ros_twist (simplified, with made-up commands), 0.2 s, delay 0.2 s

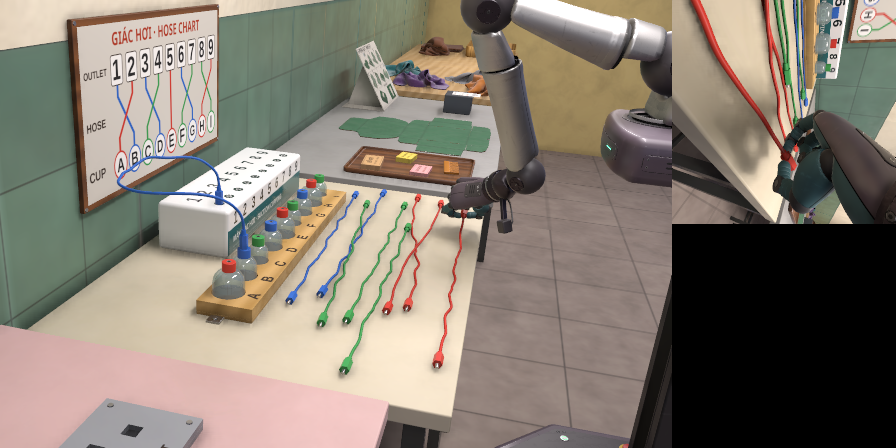R 398 -171 30, 0 -73 -68, 100 1 -1, 1, tips 16 35 105, 19 59 107, 6 45 62, -10 43 55, -22 42 50. Base. Camera 368 1385 566, 19 -92 -35, -97 -23 6

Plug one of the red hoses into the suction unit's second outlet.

twist: {linear: {x: 0.032, y: 0.016, z: 0.130}, angular: {x: 0.31, y: -0.15, z: -0.13}}
gripper: {position: 0.000}
thumb: {thumb_x: -0.006, thumb_y: 0.004, thumb_z: -0.006}
index: {index_x: 0.000, index_y: -0.007, index_z: -0.007}
middle: {middle_x: 0.000, middle_y: 0.000, middle_z: 0.000}
ring: {ring_x: 0.000, ring_y: 0.000, ring_z: 0.000}
little: {little_x: 0.000, little_y: 0.000, little_z: 0.000}
cmd_vel: {linear: {x: 0.000, y: 0.000}, angular: {z: 0.00}}
